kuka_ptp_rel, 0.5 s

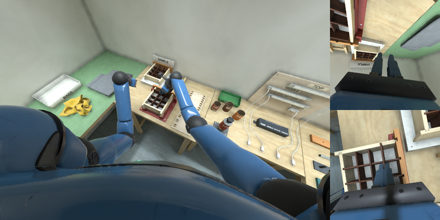R joints -26 43 56 20 -80 134, 648 145 107, 15 45 -88, 95 -31 0, 4. L joints 14 18 116 0 -93 -17, 610 344 209, 63 15 -76, 0 98 19, 18. Torso joints 728. Base. Camera 97 13 771, 51 10 -85, 19 -98 0

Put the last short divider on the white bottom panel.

R: PTP_REL {A1 0.02, A2 -0.21, A3 -1.59, A4 0.14, A5 1.68, A6 -0.66}
R: GRIP(0.0)
